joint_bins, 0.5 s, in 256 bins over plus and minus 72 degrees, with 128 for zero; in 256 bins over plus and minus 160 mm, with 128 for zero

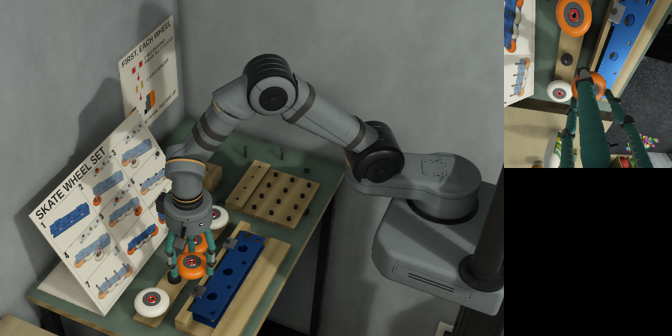R joints -18 -16 43 103 -11 40 54, 528 261 122, 0 0 -100, -49 -87 0, 74. Torso joints 894. Base. Camera -27 1135 1304, 32 -68 -66, -90 -43 1

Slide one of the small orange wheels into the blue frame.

116 117 116 160 134 104 157 116 128 128 128 128
